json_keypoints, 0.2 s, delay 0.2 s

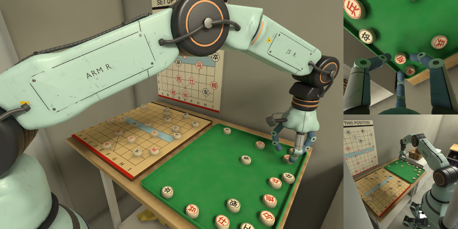R 497 -422 41, 0 1 -100, 98 18 0, 49, tips 0 -32 147, 28 16 147, -28 16 147. Base. Camera -104 -380 413, 76 49 -43, 52 -85 -4
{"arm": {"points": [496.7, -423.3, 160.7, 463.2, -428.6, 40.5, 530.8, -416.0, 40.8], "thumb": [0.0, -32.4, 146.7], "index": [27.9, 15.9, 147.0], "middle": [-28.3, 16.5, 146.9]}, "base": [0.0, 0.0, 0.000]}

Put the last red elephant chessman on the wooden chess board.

{"arm": {"points": [496.0, -423.1, 142.1, 470.8, -427.0, 22.0, 522.1, -417.5, 22.2], "thumb": [0.0, -24.3, 146.6], "index": [19.9, 11.2, 147.0], "middle": [-20.4, 11.8, 146.8]}}
